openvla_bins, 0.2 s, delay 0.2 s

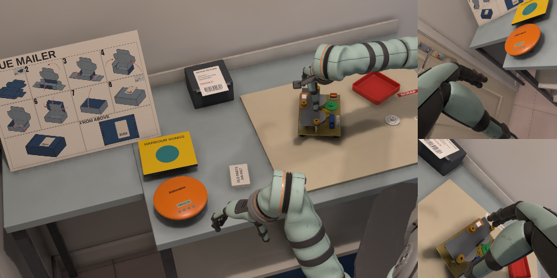R 257 -111 1562, 7 71 71, -14 -69 71, 81, tips 13 -10 103, 18 89 104, 3 90 105. L 67 186 1251, 8 70 71, 91 23 -33, 81, tips 13 10 103, 18 -89 104, 3 -89 105. Base. Camera 1222, -8 -70 -71

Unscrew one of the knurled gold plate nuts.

130 128 129 128 130 130 255 128 128 128 128 128 128 128 128 128 128 128 128 128 128 128 255 128 128 128 128 128 128 128 128 128 128 128 128
